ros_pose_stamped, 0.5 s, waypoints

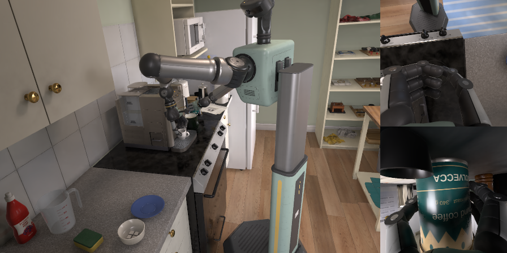R 837 -309 60, 85 -32 -42, 36 93 0, 92, tips 0 -55 145, 23 54 146, 0 55 146, -23 53 147. L 368 312 196, -25 -4 -97, -24 97 2, 0, tips 0 0 145, 23 -11 108, 0 -11 109, -23 -11 108. Base. Camera -551 1174 790, 64 -65 -41, -74 -67 -9
right_pose: {position: {x: 0.8371, y: -0.3095, z: 0.0601}, orientation: {x: 0.153, y: 0.830, z: -0.098, w: 0.527}}
right_gripper: {position: 0.0921}
right_thumb: {thumb_x: 0.0000, thumb_y: -0.0548, thumb_z: 0.1448}
right_index: {index_x: 0.0230, index_y: 0.0536, index_z: 0.1465}
right_middle: {middle_x: 0.0000, middle_y: 0.0550, middle_z: 0.1461}
right_ring: {ring_x: -0.0230, ring_y: 0.0530, ring_z: 0.1467}
left_pose: {position: {x: 0.3680, y: 0.3123, z: 0.1964}, orientation: {x: 0.119, y: -0.985, z: 0.007, w: 0.125}}
left_gripper: {position: 0.0000}
left_thumb: {thumb_x: 0.0000, thumb_y: -0.0001, thumb_z: 0.1453}
left_index: {index_x: 0.0230, index_y: -0.0107, index_z: 0.1084}
left_middle: {middle_x: 0.0000, middle_y: -0.0112, middle_z: 0.1086}
left_ring: {ring_x: -0.0230, ring_y: -0.0111, ring_z: 0.1083}
base: {forward: 0.0000, left: 0.0000, turn_left: 0.000}

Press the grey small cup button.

right_pose: {position: {x: 0.8373, y: -0.3095, z: 0.0600}, orientation: {x: 0.153, y: 0.830, z: -0.098, w: 0.528}}
right_gripper: {position: 0.0939}
right_thumb: {thumb_x: 0.0000, thumb_y: -0.0560, thumb_z: 0.1448}
right_index: {index_x: 0.0230, index_y: 0.0547, index_z: 0.1465}
right_middle: {middle_x: 0.0000, middle_y: 0.0560, middle_z: 0.1461}
right_ring: {ring_x: -0.0230, ring_y: 0.0540, ring_z: 0.1467}
left_thumb: {thumb_x: 0.0000, thumb_y: -0.0005, thumb_z: 0.1453}
left_index: {index_x: 0.0230, index_y: -0.0110, index_z: 0.1088}
left_middle: {middle_x: 0.0000, middle_y: -0.0118, middle_z: 0.1084}
left_ring: {ring_x: -0.0230, ring_y: -0.0115, ring_z: 0.1088}
base: {forward: -0.0001, left: 0.0001, turn_left: 0.000}
